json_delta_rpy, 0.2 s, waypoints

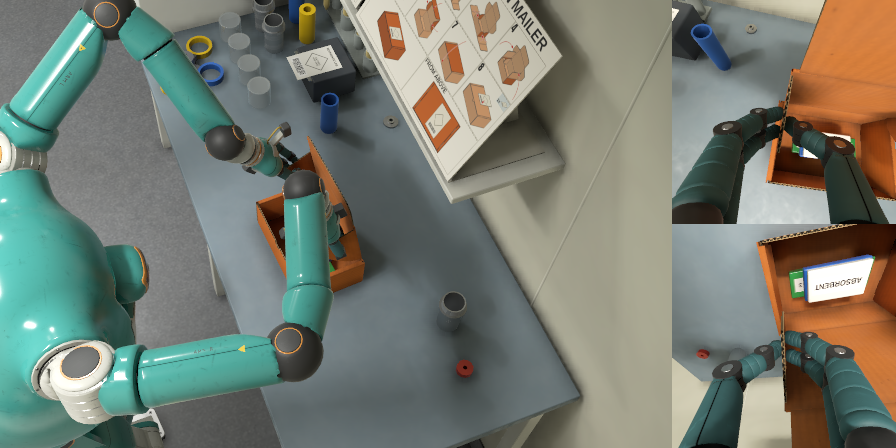R 555 -83 170, 31 -3 -95, 10 99 1, 0, tips 0 -8 145, 12 7 146, -12 7 146. L 551 116 170, 62 4 -79, 10 -99 2, 0, tips 0 6 144, 12 -7 146, -12 -10 146. Base. Camera 117 -855 1662, 26 46 -85, 90 -43 4

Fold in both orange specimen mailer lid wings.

{"right": {"position": {"x": -9.6, "y": 4.1, "z": -11.0}, "rotation": {"roll": 1.4, "pitch": -7.4, "yaw": -4.9}, "thumb": {"thumb_x": 0.0, "thumb_y": 13.7, "thumb_z": -6.9}, "index": {"index_x": 0.0, "index_y": -10.1, "index_z": -4.1}, "middle": {"middle_x": 0.0, "middle_y": -11.5, "middle_z": -5.3}}, "left": {"position": {"x": -8.0, "y": -3.8, "z": -10.5}, "rotation": {"roll": -1.2, "pitch": -8.1, "yaw": 6.0}, "thumb": {"thumb_x": 0.0, "thumb_y": -12.5, "thumb_z": -6.2}, "index": {"index_x": 0.0, "index_y": 9.7, "index_z": -4.3}, "middle": {"middle_x": 0.0, "middle_y": 13.2, "middle_z": -5.7}}}
